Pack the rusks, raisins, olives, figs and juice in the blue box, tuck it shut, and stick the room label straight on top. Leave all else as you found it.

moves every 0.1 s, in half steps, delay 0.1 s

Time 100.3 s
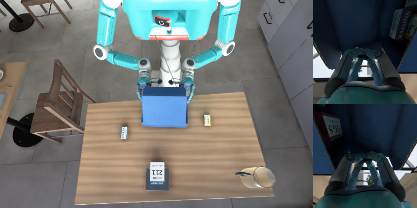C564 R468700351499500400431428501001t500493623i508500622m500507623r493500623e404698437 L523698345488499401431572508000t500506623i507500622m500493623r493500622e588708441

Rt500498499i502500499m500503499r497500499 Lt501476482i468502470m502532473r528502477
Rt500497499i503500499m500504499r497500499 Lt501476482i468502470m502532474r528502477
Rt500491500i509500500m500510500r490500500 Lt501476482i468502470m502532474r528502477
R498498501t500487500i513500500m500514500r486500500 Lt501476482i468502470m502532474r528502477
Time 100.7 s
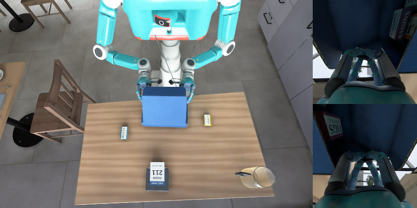C564 R468700351500500400431428500007t500489623i511500623m500510623r490500623e403698437 L523698345488499401431572508000t500507623i507500622m500493623r493500622e588708441

Rt500492500i510500500m500510500r490500500 Lt501476482i468502470m502532474r528503477
Rt500497500i504500500m500505500r495500500 Lt501476482i468502470m502532474r528503477
R500500500 Lt501476482i468502470m502532474r528503477
Lt501476482i468502470m502532474r528503477
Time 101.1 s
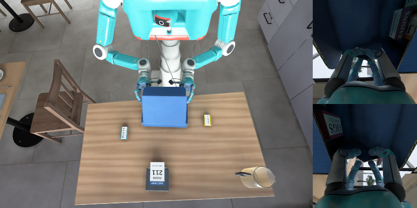C564 R468700351500501400431427500029t500479623i521500623m500521623r479500623e403698437 L523698345488499401431572508000t500507623i507500622m500493623r493500622e588708441

Lt501476482i468502470m502532474r528503477
Lt501476482i468502470m502532474r528503477
Lt501476482i468502470m502532474r528503477
R499496507 Lt501476482i468502470m502532474r528503477
R497494528e490500511 Lt501476482i468502470m502532474r528503477
R491492548504500500500e480500524 Lt501476482i468502470m502531474r528503477
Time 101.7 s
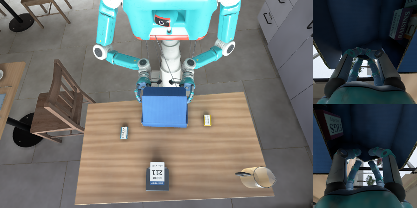C564 R468700351500501400431427500029t500479623i521500623m500521623r479500623e403698438 L523698345488499401431572508000t500507623i507500622m500493623r493500622e588708441

R470488555517502499500e464492533 Lt501476482i468502470m502531474r528503478
R450480546526502499500t500494500i506500500m500506500r494500500 Lt501476482i468502470m502531474r528503478
R447460515525496498500t500486500i515500500m500514500r486500500 Lt501476482i468502470m502531474r528503478
R454444481521488493500t500483500i517500500m500517500r483500500 Lt501476482i468502470m502531474r528503478
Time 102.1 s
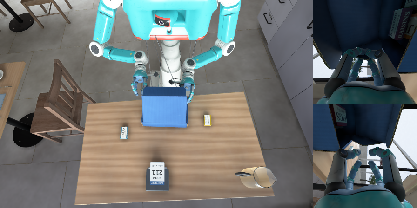C564 R461698361499512401431428492031t500478623i522500623m500522623r478500623e396696444 L523698345488499401431572508000t500507623i507500622m500493623r493500622e588708441

R464440459522482490500e434426455 Lt501476482i468502470m502531474r528503478
R472442451525478491500i507500500m500507500r493500500e434410444 Lt501476482i468502470m502531474r528503478
R477442449526476490500e441404445 Lt501476482i468502470m502531474r528503478
R485444447529478491500e451400445 Lt501476482i468502470m502531474r528503478
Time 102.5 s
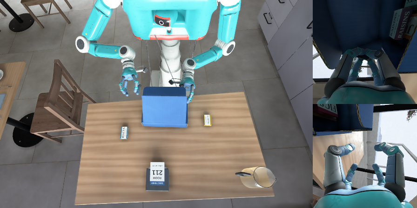C564 R453687354512528405429435472063t500461623i538500623m500538623r462500623e382681436 L523698345488499401431572508000t500507623i507500622m500493623r493500622e588708441

R495442445530480493500e468398438 Lt501476482i468502470m502531474r528503478
R513440446531482495500e490404428 Lt501476482i468502470m502531474r528503478
R545444458533488501500 Lt501476482i468502470m502531474r528503478
R572454475536494506500 Lt501476482i468502470m502531474r528503478
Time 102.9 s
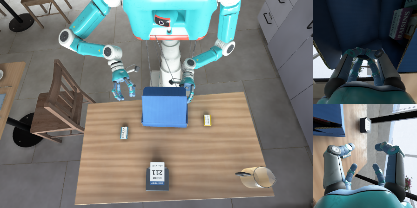C564 R452675343527547416432447449064t500461623i539500623m500539623r461500623e375659422 L523698345488499401431572508000t500507623i507500622m500493623r493500622e588708441

R590478501533504510500 Lt501476482i468502470m502531474r528503478
R594496520530512513500e600484405 Lt501476482i468502470m502531474r528503478
R588506531526520515500e609486416 Lt501476482i468502470m502531474r528503478
R582510536524524515500 Lt501476482i468502470m502531474r528503478e506498493
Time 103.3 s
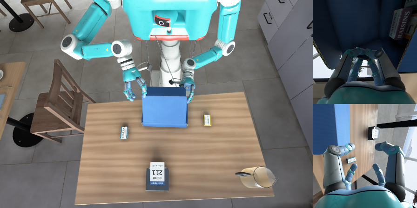C564 R470670341522567429434457439064t500461623i539500623m500539623r461500623e391652401 L523698345488499401431572508000t500507623i507500622m500493623r493500622e588708441

R577516540520526515500 Lt501476482i468502470m502531474r528503478
R572520540517526514500 Lt501476482i468502470m502531474r528503478
R562524536513520510500e586484471 Lt501476482i468503470m502531474r528503478
R545526528509512505500e552468479 Lt501476482i468503470m502531474r528503478
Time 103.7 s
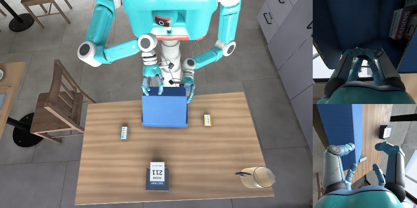C564 R486674350502579438428458445064t500461623i539500623m500539623r461500623e416651388 L523698345488499401431572508000t500507623i507500622m500493623r493500622e589708440

R523530516e524476489 Lt501476482i468503470m502531474r528503478
R507530506e504496498 Lt501482489i475502481m502524484r521502486
R500516500500500500500 Lt500495497i492501495m501508496r507501496
R498504501 Lt500501500i501500500m500499500r499500500
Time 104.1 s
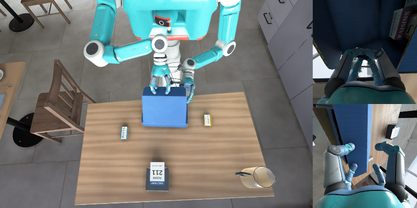C564 R493681353496581441426458448064t500461623i539500623m500539623r461500623e422647385 L523698345488499401431572508000t500507623i507500622m500493623r493500622e589708440

Lt500502500i502500500m500498500r498500500
Lt500503500i503500500m500497500r497500500
Lt500504500i504500500m500495500r496500500
Lt500513499i513500500m500487499r486500500
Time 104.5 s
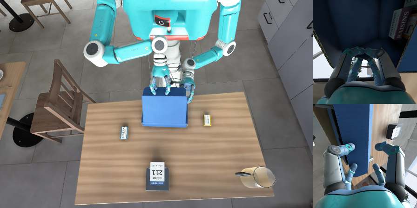C564 R492681353496581441426459448064t500461623i539500623m500539623r461500623e422647385 L523698345488500401431572508005t500509624i510500623m500490624r491500623e589708440

Lt500514499i512500500m500488499
Rt500500501r499500501 Lt500508499i507500500m500492499r493500500
Lt500501500m500497500r498500501
L501496506
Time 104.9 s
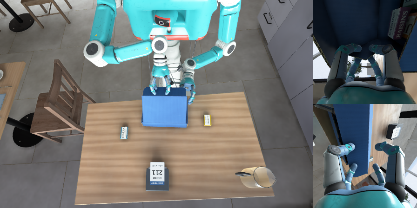C564 R492681353496581441426459448064t500461623i539500623m500539623r461500623e422647385 L523699345488500401432573508029t500523623i521500623m500479623r479500622e589708440

L506494528502500499500
L516492550505500502500
Rr499500500 L539488553515504509500
L558480538524508515500t500505500i506500500m500495500r495500500e567486527
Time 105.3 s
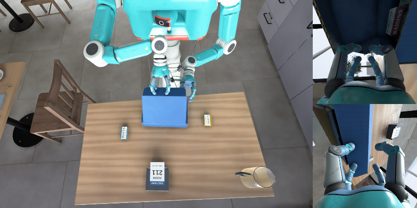C564 R492681353496581441426459448064t500461624i539500623m500539623r461500623e422647385 L525698350488502401432572510029t500521623i520500623m500479623r479500623e591708445

L565476493525510517500t500514500i514500500m500487500r486500500e580476482
Rt500500499 L562472448523514516500t500520500i520500500m500480500r480500500
L555474421523516516500t500515500m500484500
L547482414525518517500
